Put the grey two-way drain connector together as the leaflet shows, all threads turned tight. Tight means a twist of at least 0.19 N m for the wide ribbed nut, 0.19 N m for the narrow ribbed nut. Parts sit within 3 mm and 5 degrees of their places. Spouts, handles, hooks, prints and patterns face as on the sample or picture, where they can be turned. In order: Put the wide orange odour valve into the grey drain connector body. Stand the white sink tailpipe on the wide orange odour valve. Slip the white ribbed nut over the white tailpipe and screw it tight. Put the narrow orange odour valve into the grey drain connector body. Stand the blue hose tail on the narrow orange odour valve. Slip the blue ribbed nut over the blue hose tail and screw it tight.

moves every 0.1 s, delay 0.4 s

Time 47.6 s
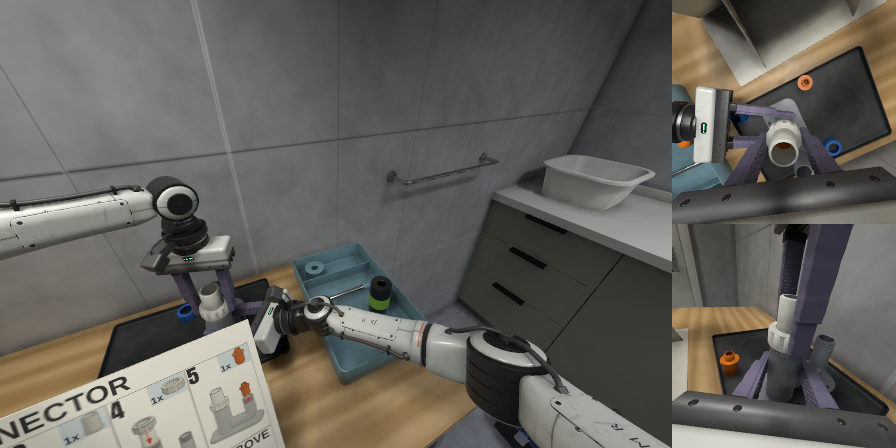C532 R431623339406531517518500598051e554580289 L435610339500600500400500506060e388535280

L500500500500500500500
L500500500500500500510
hold
hold
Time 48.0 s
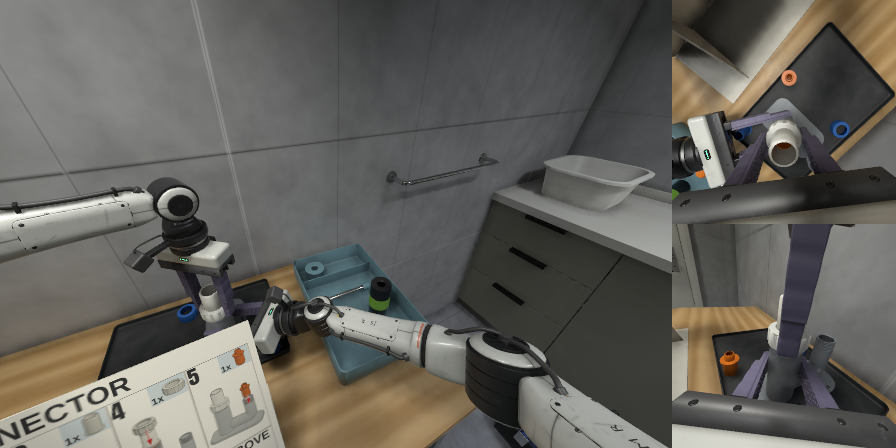C532 R431624339406531517518500598051e553581288 L435611338500600500402500522060e388535280

hold
hold
L500500500
L500500500500489500500
L500500500500468500500
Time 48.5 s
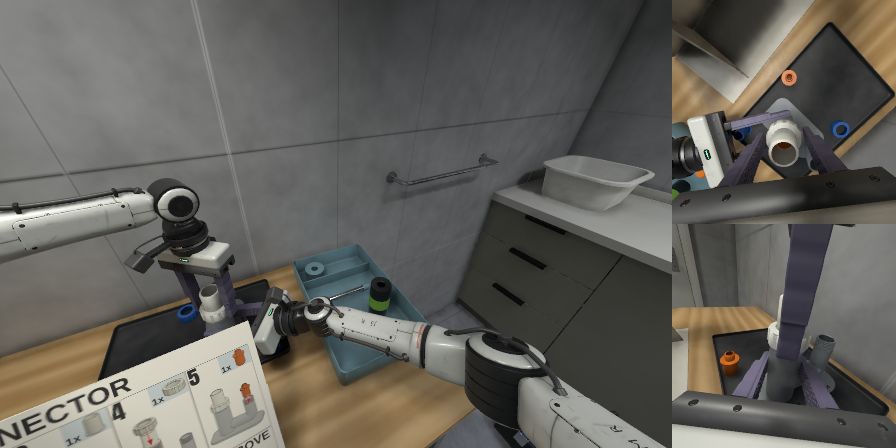C532 R431624339406531517518500598051e553580288 L435611338500600500402500522070e388535280

L500500500500454500500e501496500
L500500500500450500500
L500500500500450500500
L500500500500449500500
L500500500500449500500e501497501
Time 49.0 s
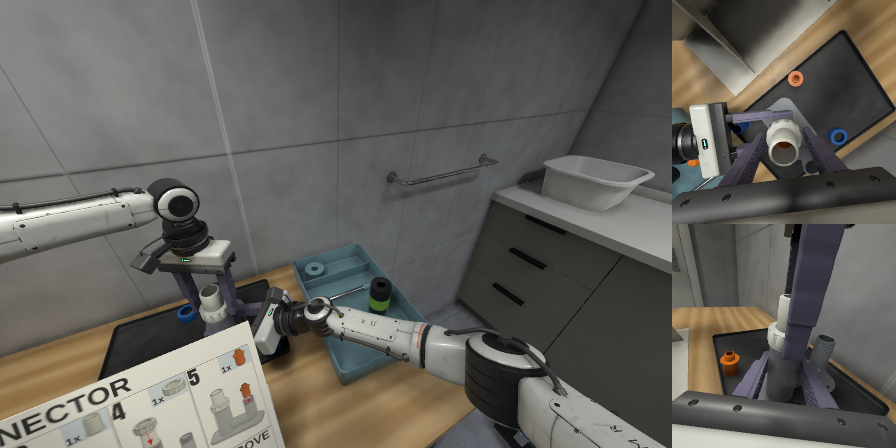C532 R431624339406531517517500598051e554580288 L435611339500600500401500490070e388535280

L500500500499450500500
L500500500499450500500
L500501500500449501500e501496500
L500500500500449501500
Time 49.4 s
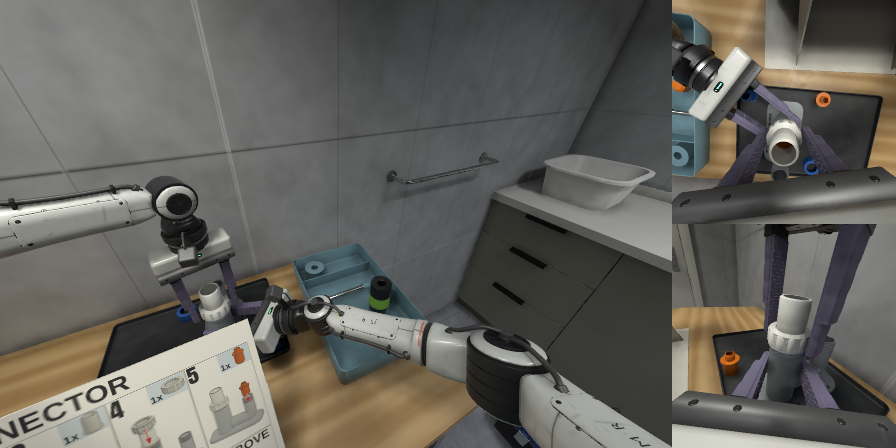C532 R431623339406531517517500598051e554580289 L435610339501600500436500423070e388533280

L500499500500450500500
L500500500500450500500
L500500500500449500500e501498501
L500500500500449500500
